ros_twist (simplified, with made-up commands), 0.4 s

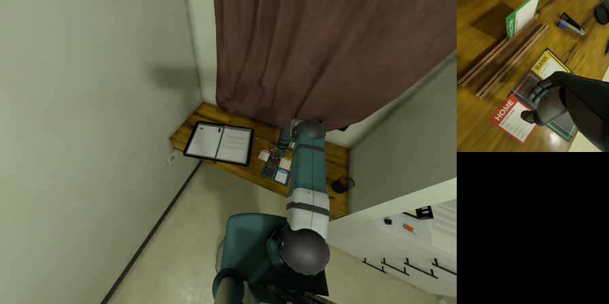R 653 -39 836, 21 56 -80, -28 -75 -60, 29, tips 15 25 124, 21 69 125, 5 69 125. Base. Camera 11 183 1734, 56 8 -82, 14 -99 0

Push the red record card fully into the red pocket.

twist: {linear: {x: 0.002, y: 0.010, z: 0.050}, angular: {x: -0.02, y: -0.05, z: 0.41}}
gripper: {position: 0.027}
thumb: {thumb_x: 0.000, thumb_y: 0.003, thumb_z: 0.000}
index: {index_x: 0.000, index_y: -0.003, index_z: 0.000}
middle: {middle_x: 0.000, middle_y: -0.003, middle_z: 0.000}
cmd_vel: {linear: {x: 0.000, y: 0.000}, angular: {z: 0.000}}
